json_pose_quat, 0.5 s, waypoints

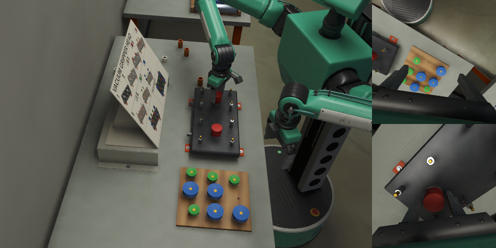R 429 -83 75, 1 0 -100, 78 62 0, 53. L 425 381 264, 0 0 -100, 0 100 0, 110. Base. Camera 945 1016 1151, -23 -65 -72, -96 28 5
{"right": {"position": [0.429, -0.083, 0.075], "rotation": [0.003, 0.435, 0.900, 0.000], "gripper": 0.053}, "left": {"position": [0.425, 0.381, 0.264], "rotation": [0.001, 0.000, -1.000, 0.001], "gripper": 0.110}, "base": [0.000, 0.000, 0.000]}

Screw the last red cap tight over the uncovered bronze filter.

{"right": {"position": [0.429, -0.082, 0.074], "rotation": [0.002, -0.060, 0.998, -0.002], "gripper": 0.032}, "left": {"position": [0.425, 0.382, 0.264]}}
